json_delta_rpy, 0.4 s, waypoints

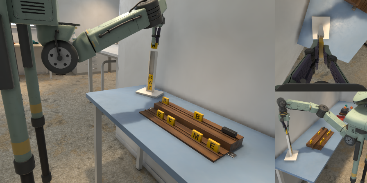R 726 301 1086, 0 0 -100, -79 -61 0, 9. Base. Camera 248 -659 1127, 36 88 -32, 93 -36 6

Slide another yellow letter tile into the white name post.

{"arm": {"position": {"x": 0.2, "y": 1.4, "z": -5.6}, "rotation": {"roll": 0.1, "pitch": -0.1, "yaw": 0.0}, "grip": 0.00}, "base": {"forward": 0.0, "left": -0.1, "turn_left": 0.0}}
